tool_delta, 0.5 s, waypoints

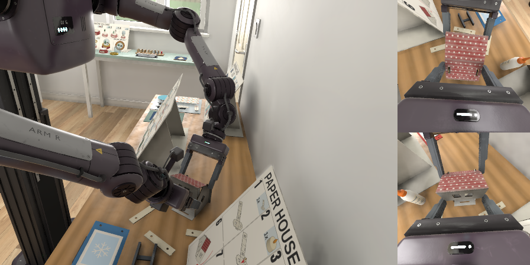R -10 467 515, 37 71 60, 85 0 -52, 87. L 29 452 579, -32 77 -56, -87 0 50, 87. Base. Camera 1280, 4 46 89, 100 -8 0

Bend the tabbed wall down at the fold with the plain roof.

R500499501501499499515 L499501503499499501495 B500500500
